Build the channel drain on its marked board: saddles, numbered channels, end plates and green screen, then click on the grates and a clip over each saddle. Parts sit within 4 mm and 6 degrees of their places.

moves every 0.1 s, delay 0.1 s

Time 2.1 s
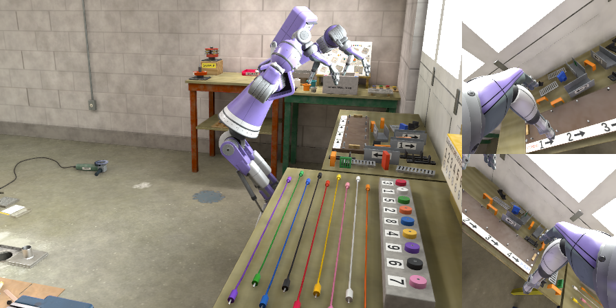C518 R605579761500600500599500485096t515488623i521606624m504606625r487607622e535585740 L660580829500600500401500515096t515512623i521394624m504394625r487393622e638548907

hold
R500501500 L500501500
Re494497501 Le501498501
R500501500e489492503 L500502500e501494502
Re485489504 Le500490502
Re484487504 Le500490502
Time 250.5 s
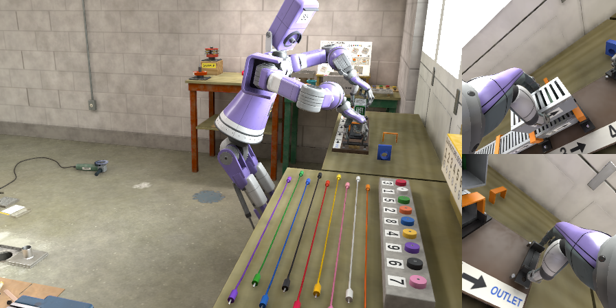C518 R640636734500600500596500472042t515508625i516587625m506544571r490541563e577581676 L658611788500600500404500529048t515486625i524423625m506423625r490457556e636559871

R504492511m500500497
R505496512m500500497r500500497
R504499510m500500497r500501497
R502500506
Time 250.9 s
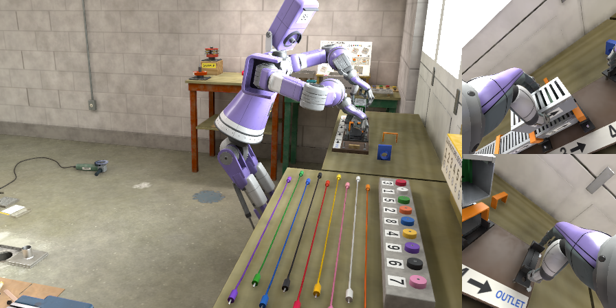C518 R641634738500600500596500471042t515509624i516587625m506544568r490541560e582581679 L658611788500600500404500529048t515486625i524423625m506423625r490457556e636559871

Rm500500497r500501497
hold
hold
R498501500501500500500m500501498r500501499
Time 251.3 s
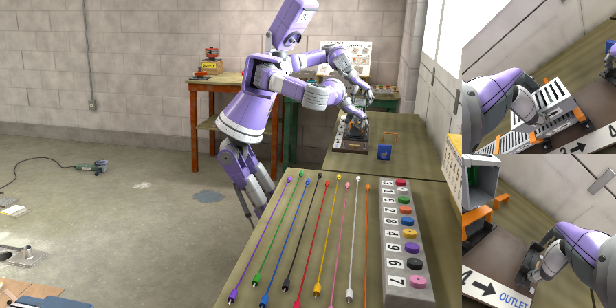C518 R641634739500600500596500471042t515509624i516587625m506544564r490542556e582581679 L658611788500600500404500529048t515486625i524423625m506423625r490457556e636559871

R497502500502501499500
R497503500
R499505500
R500508500
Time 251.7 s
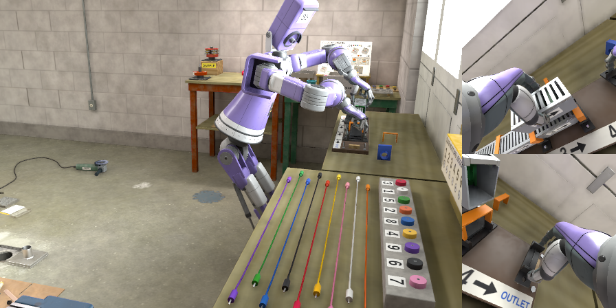C518 R640635739501600502595499470042t515509624i516587625m506545563r490543556e581583678 L658611788500600500404500529048t515486625i524423625m506423625r490457556e636559871

R500509500e501501500
R500510500
R500510500
R500510501
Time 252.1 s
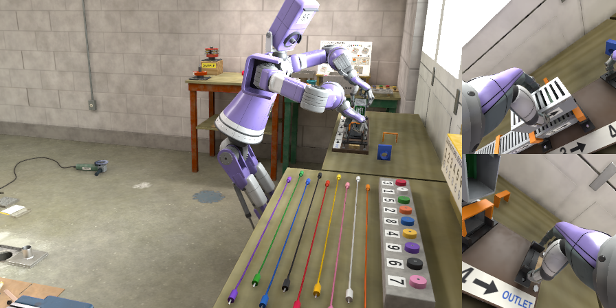C518 R641639739501600502595499470042t515509624i516587625m506545563r490543556e581584678 L658611788500600500404500529048t515486625i524423625m506423625r490457556e636559871

R500510500
hold
hold
R499501500
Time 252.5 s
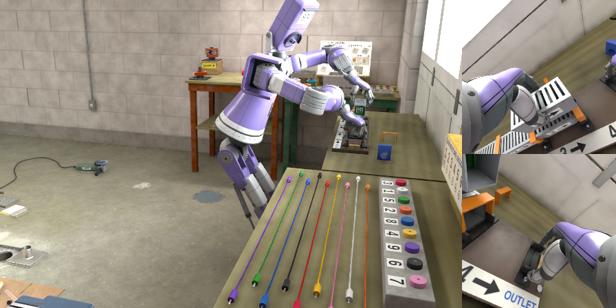C518 R641641739501600502595499470042t515509624i516587625m506545563r490543556e581585679 L658611788500600500404500529048t515486625i524423625m506423625r490457556e636559871

hold
R500501500t500513499i500487499
R500500500t500505500i500495500
R500499500t500499500i500501500
Rt500499500
Rt500498500i500502500
Rt500498500i500502500
R500498500t500493500i500506500m500500502r500499502 L500496500
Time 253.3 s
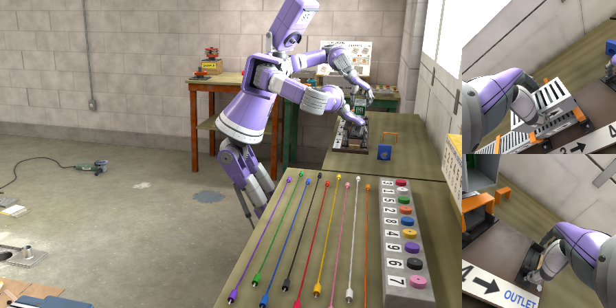C518 R640641739501600502595500470047t515506624i515590625m506545563r490543556e581585679 L658611788500600500404500529048t515486625i524423625m506423625r490457556e636559871

R501488499t500492500i500506500m500499506r500499505 L500480499
R502477497t500499500i500499500m500498507r500499505 L500462498
R507468489502499500500i500496500m500499507r500499506 L498449495
R513466480504499499500m500500506r500499505e485479489 L496446490e497471489
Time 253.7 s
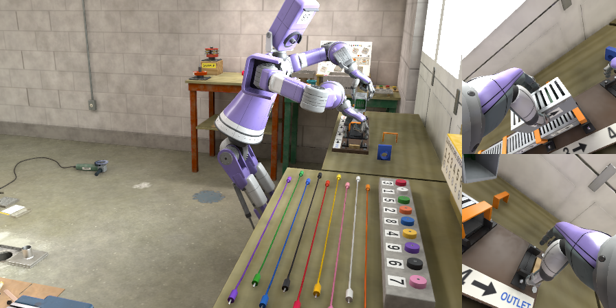C518 R642633738501600503596500471050t515502624i515591625m506543570r490541561e580581677 L658598787500600500404500528048t515486625i524423625m506423625r490457556e635554870

R521471469505499499500r500499504 L493447480e500468478
R526481461505499499500 L489454470e503470468
R528491457505499498500r500500501 L486471460499500500500e506478461
R529497457505500498500r500500501 L483487453e507483453
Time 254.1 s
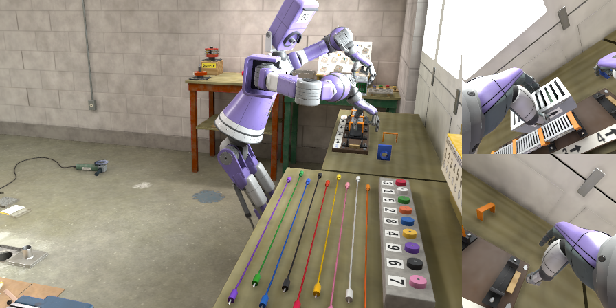C518 R652624723503599510596500472049t515503624i515590625m506544574r490540565e572576672 L654580776500600499404500529048t515486625i524423625m506423625r490457556e636542858

R528502459504500498500 L483510454e508493454
R527505461504499498500 L485527459e508502457
R520514470503499499500 L489544469e510515466
R512518482502500499500 L493550479e510521476
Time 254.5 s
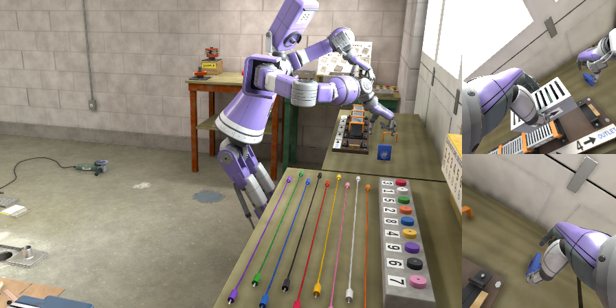C518 R662627708504599516596500473049t515503624i515590625m506544574r490540566e569577671 L647589759500600500404500528048t515486625i524423625m506423625r490457556e640542841

R505513493501500499500 L495554487e510525484
R501506498e499503500 L496555492499500500500e509527487
L497555494e508528490
L499552496e507527493
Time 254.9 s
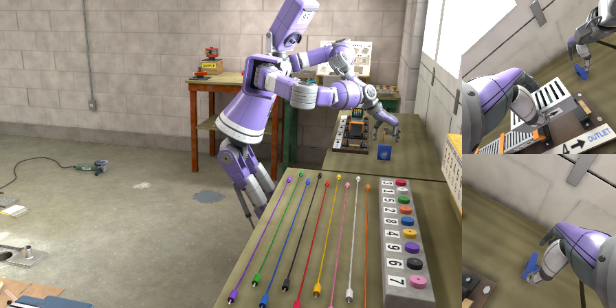C518 R664630706505598517596500473049t515503624i515590625m506544574r490540566e569578672 L646612754500600499404500528048t515486625i524423625m506423625r490457556e644553834

L500544499e505524495
L499533500e503520495
L499517500e501509497
Le501503501
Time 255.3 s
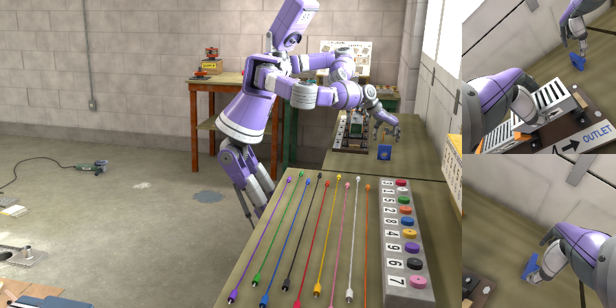C518 R664630706505599517596500473049t515503624i515590625m506544574r490540566e569578672 L646626754500600499404500528048t515486625i524423625m506423625r490457556e645561832

hold
L500500500
hold
L500500500
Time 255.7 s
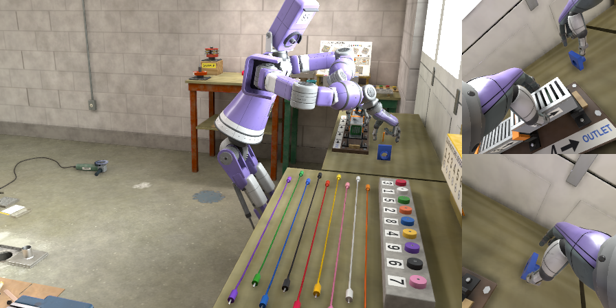C518 R664630706505599517596500473049t515503624i515590625m506544574r490540566e569579672 L646626754500600499404500528048t515486625i524423625m506423625r490457556e645561832

L500502500
L500507501499500499500
L500511501
L500513501499500500500
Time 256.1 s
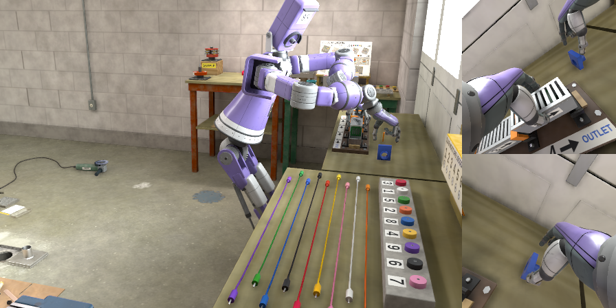C518 R664630706505599517596500473049t515503624i515590625m506544574r490540566e569579672 L646629754501600498404501528048t515486625i524423625m506423625r490457556e645563832

L500512500
L500510501498500501500
L500508501
L500506501
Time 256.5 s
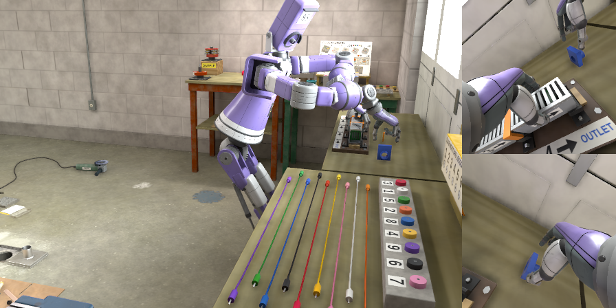C518 R664630706505599517596500473049t515503624i515590625m506544574r490540566e569579672 L646633754500600496404501528048t515486625i524423625m506423625r490457556e646566833

L500504500499500500500
hold
hold
hold
L501500502
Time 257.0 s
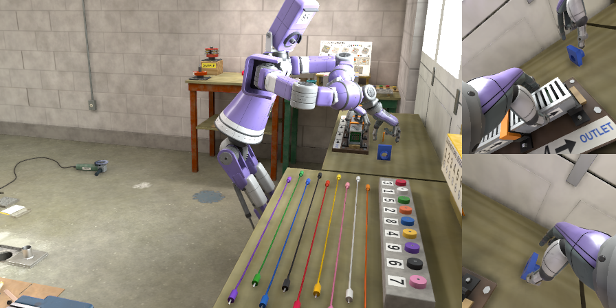C518 R664630706505599517596500473049t515503624i515590625m506544574r490540566e569579672 L646634754500600495404501528048t515486625i524423625m506423625r490457556e646567833

L501500504499500500500
L501499505
L502500505
L502500504e500496505
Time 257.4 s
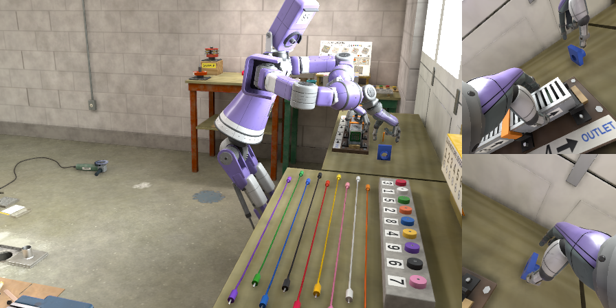C518 R664630706505599517596500473049t515503624i515590625m506544574r490540566e569579672 L646634756500600494404501528048t515486625i524423625m506423625r490457556e646567836

L501500504
L500500503502500500500
L500501500
L500502498502500499500
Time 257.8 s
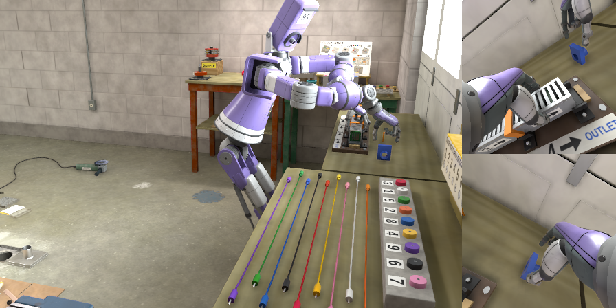C518 R664630706505599517596500473049t515503624i515590625m506544574r490540566e569579672 L646634757500600495404501529048t515486625i524423625m506423625r490457556e646566836

L499502498502500499500
hold
hold
hold
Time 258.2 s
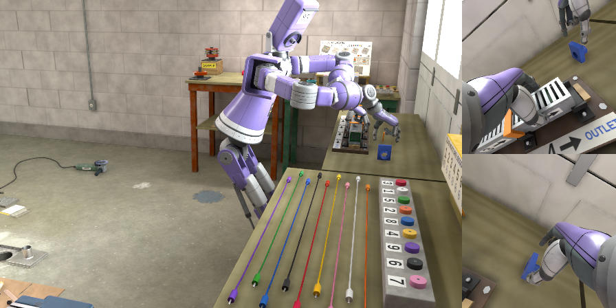C518 R664630706505599517596500473049t515503624i515590625m506544574r490540566e569579672 L646635757500600497404501529048t515486625i524423625m506423625r490457556e646566834

R500508500t500503500i500497500 Lt501488499i499506499m500506499
R500515501t500508500i500492500m500500499r500500499 Lt499500500i500501500m500501500
R500519501t500503500i500497500m500500501r500499500 Lt500501500i500499500m500499500
R500517500t500509500i500492500m500500499r500500498 Lt500501500i500498500m500498500
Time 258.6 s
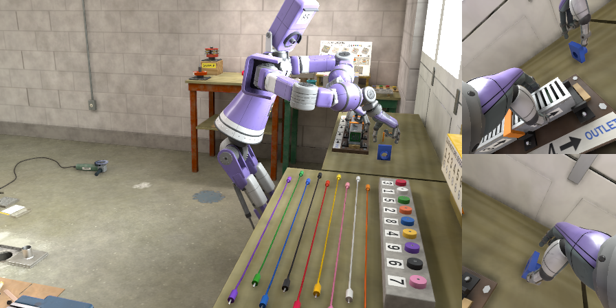C518 R664634706505599517596500473042t515508624i515585625m506544573r490540566e570581672 L646635757500600497404501529050t515488625i524423626m506422626r490457556e646566834

R500512499t500503500i500496500m500500501r500500501 Lt500501500i500497500m500498500
R500507500t500504500i500495500 L500498500i500499500m500499500
R500503500t500503500i500495500r500500501 L500487500t500506500i500494500m500494500r500501502
Rt500503500i500495500 L501475501t500510500i500489500m500488500r500501505
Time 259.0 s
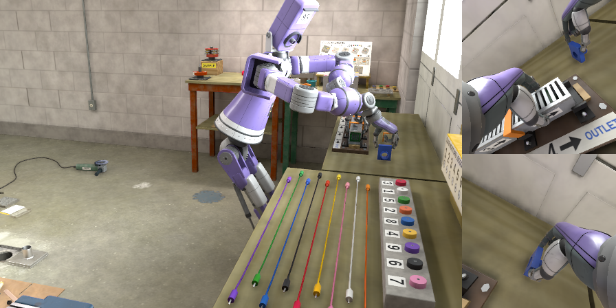C518 R664639706505598517596500473035t515512624i515580625m506544574r490540566e570582672 L646634757500600498404501528054t514489625i524420626m506420626r490457556e646565835

Rt500499500i500499500 L507463502t500512500i500486500m500486500r500501505e497477508
Rt500506499i500494499m500500499r500500499 L514459504t501508500r500501505e496474513
Rt501513498i501488498m500500497r500500497 L527464509501500500500r500501505
R500499500t501518498i501484498 L538475514r500501504
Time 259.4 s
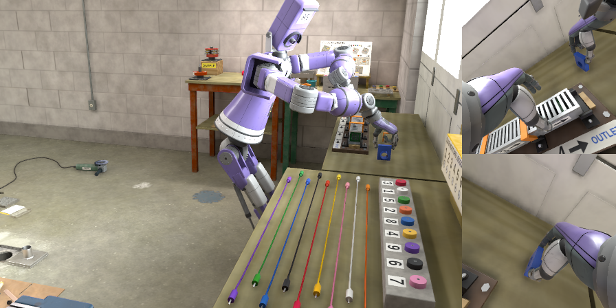C518 R664639706505598517596500473033t515513624i515578625m506544574r490540565e570582672 L650619758501600497404501529080t515501625i524406626m507406626r490459562e644557840

R501492500i502484498m500500497r500500497 L547485517r500501503
R500483501t501519498i502482497m500500497r500500497 L549494518
R498472503m500500497 L549500518501500500500t500499500e498503517
R495464507t501518497m500500497r500500497 L548505518e499505511
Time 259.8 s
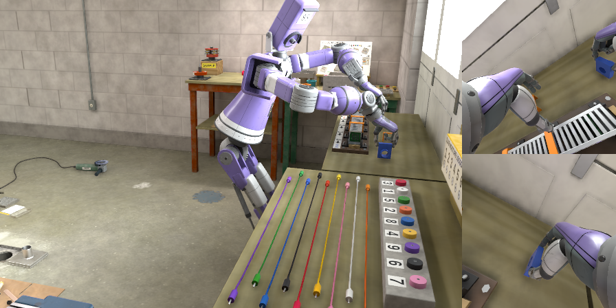C518 R664634706505599517596500473031t515515624i515578625m506544570r490540561e569580672 L669614765500600498404501528081t515502625i524406626m507406626r490460566e643557849

R489459516500501500500e498481498 L548512517e500509509
R482460526m500500497r500501497 L544522516e501514506
R474470536 L535533513
R468484542501501501500m500500497r500501498 L525541510501500500500
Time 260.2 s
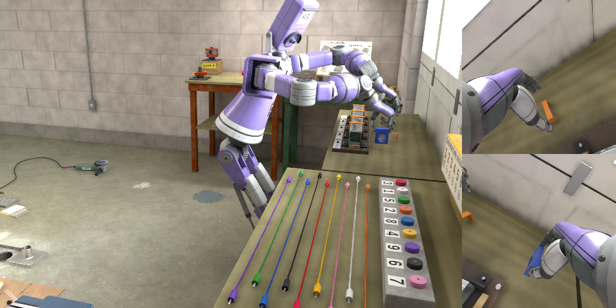C518 R658618714506598516596499472031t515515624i515578625m506544566r490541558e568574671 L688620772500600499404500529080t515501625i524406626m507406626r490460566e644562852

R467494544 L513539504
R470498542m500501498r500501499 L504531501
R474500537 L500519500
R480500528500501501500e512497505 L500507500
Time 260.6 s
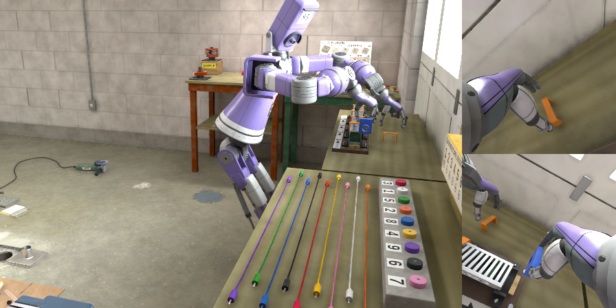C518 R645615732506598517596500471031t515515624i515578625m506544564r490542557e571574672 L693635774499600500404499529080t515501625i524406626m507406626r490460566e644569850

R489500515m500501499r500501499
R496500506500500500500
hold
hold
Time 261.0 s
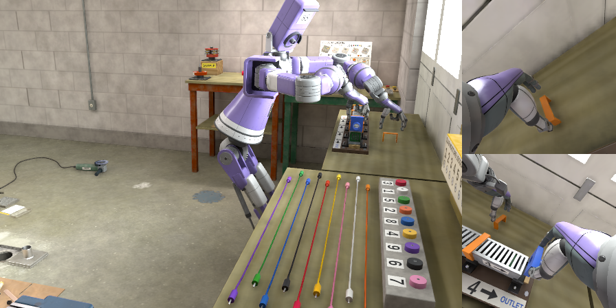C518 R641615738506598517596500470032t515515624i515578625m506545563r490543556e573573673 L693636774500600500404500529080t515501625i524406626m507406626r490460566e644570850

hold
Lt500502500i499498500m499506499
Lt499505500i496494500m498524492
Lt500509499i494491499m499545471
Lt500509498i493492498m500542457
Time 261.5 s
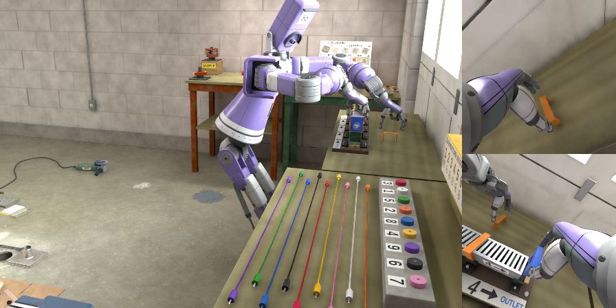C518 R641615738505598517596500471032t515515624i515578625m506545563r490543556e573573673 L693636774500600500404500529078t515504625i521401626m505422621r490460566e644570850

Lm502523461
Lm501507477
hold
Lm500501496
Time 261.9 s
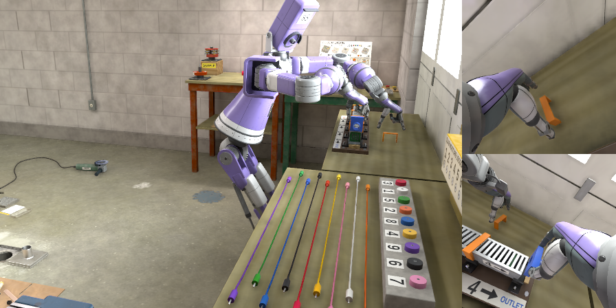C518 R641615738505598517596500471032t515515624i515578625m506545563r490543556e573573673 L693636774500600500404500529070t515512623i516398625m506455577r490460566e644570850

hold
hold
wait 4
R500504501 L500504500t500489502i499505501
R499509502499500501500 L500509500e500501498
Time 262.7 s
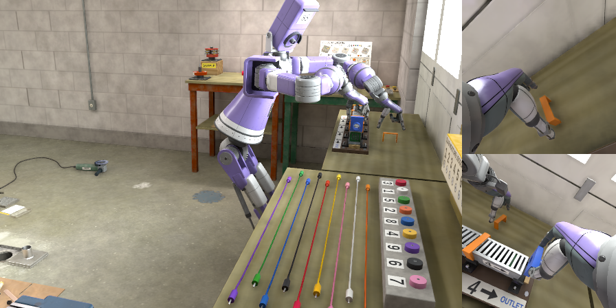C518 R641616738505598517596500471032t515515624i515578625m506545563r490543556e573573673 L693636774500600500404500529067t515510623i515399625m506456574r490460566e644570850

R499516502 L500518500t500491501
R500521500 L500522500t500494500i500501499
R500525500 L499519500t500491500i500503499
R500523500 L500508499t500495500i500501498
